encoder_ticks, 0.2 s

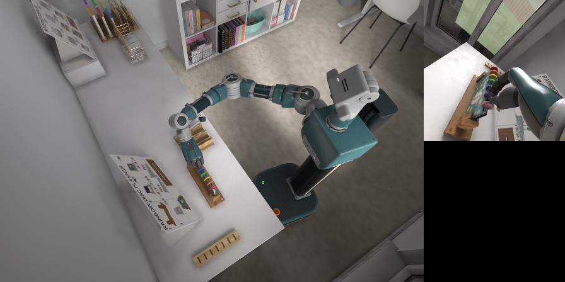R joints 72 45 -68 75 124 -79 -76, 567 -128 922, -1 25 -97, -17 96 24, 0, tips 15 39 124, 24 54 126, 7 55 125, -11 43 56, -22 42 51. Torso joints 628. Base. Camera 633 310 1990, -13 -44 -89, -95 32 -1
2872,2565,1278,2900,3461,1144,1180,0,15,39,124,24,54,126,7,55,125,-11,43,56,-22,42,51,628,0,0,2048

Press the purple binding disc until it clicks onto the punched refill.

2878,2566,1258,2895,3471,1151,1171,0,18,62,115,21,43,121,5,44,119,-11,43,56,-22,42,51,628,0,0,2048
